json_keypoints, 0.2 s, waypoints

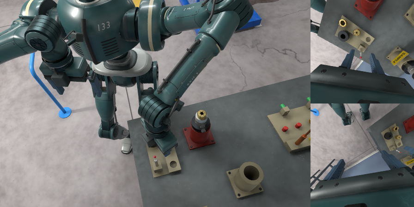R 351 33 300, 0 0 -100, 0 100 0, 110. L 439 279 160, -1 0 -100, 75 67 -1, 45. Base. Camera 709 359 810, -54 -16 -83, -14 99 -9
{"right": {"points": [350.4, 33.2, 420.0, 350.5, -31.9, 300.1, 350.5, 98.1, 300.0]}, "left": {"points": [440.6, 278.5, 279.9, 463.8, 300.6, 159.7, 415.0, 257.0, 160.1]}, "base": [0.0, 0.0, 0.000]}

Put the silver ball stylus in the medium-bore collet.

{"right": {"points": [350.7, 33.2, 419.9, 350.7, -31.7, 299.8, 350.7, 98.3, 299.9]}, "left": {"points": [458.8, 260.9, 260.2, 483.5, 282.4, 140.3, 433.7, 240.0, 140.2]}}
